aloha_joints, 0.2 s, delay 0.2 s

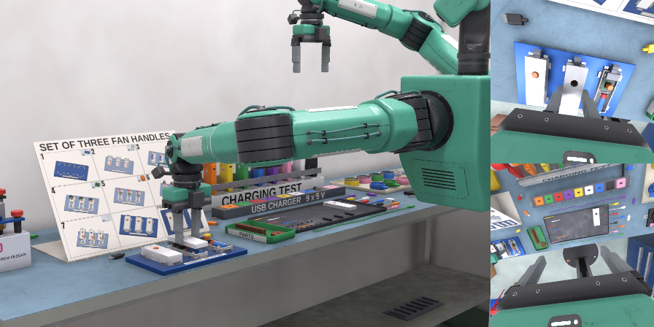R joints 124 10 -88 76 -59 104 -109, 536 35 1236, 0 0 -100, 0 -100 0, 110. L joints 76 90 -85 108 87 -81 19, 450 555 851, 1 0 -100, 1 -100 0, 37. Torso joints 563. Base. Camera -766 1495 1255, 73 -67 -15, -68 -73 0
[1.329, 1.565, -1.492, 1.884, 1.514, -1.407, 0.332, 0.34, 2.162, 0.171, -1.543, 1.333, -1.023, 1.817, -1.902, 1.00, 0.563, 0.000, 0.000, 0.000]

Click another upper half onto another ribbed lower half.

[1.319, 1.562, -1.497, 1.879, 1.509, -1.392, 0.331, 0.00, 2.162, 0.171, -1.543, 1.333, -1.023, 1.817, -1.902, 1.00, 0.563, 0.000, 0.000, 0.000]
